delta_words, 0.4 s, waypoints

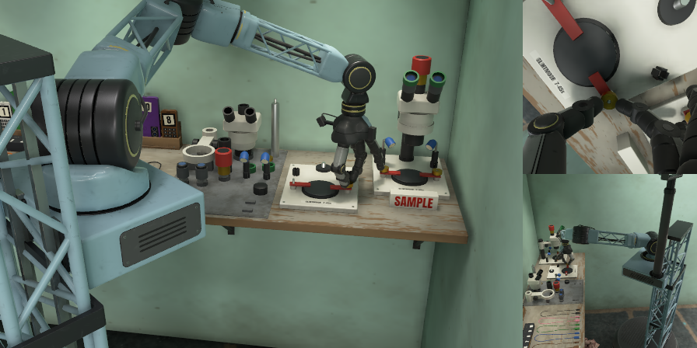R 227 660 1378, 0 100 -1, 64 0 77, 17, tips 0 -22 175, 30 110 168, 0 18 177, -30 110 168. Base. Camera 717, 0 43 90, 100 1 0

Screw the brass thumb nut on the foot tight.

R right 0 close 16t500503500i500500500m500495499r500500501 B500500500
